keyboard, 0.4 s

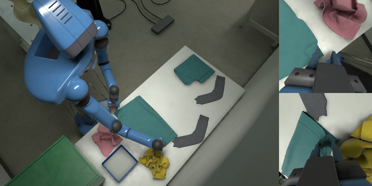R 217 1634 353, 23 94 25, -4 26 -96, 40. L -164 1632 606, -7 88 -48, -100 -9 -2, 40. Base. Camera 2513, 3 90 43, 100 -3 0

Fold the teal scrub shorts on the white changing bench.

R> r4 L> r4
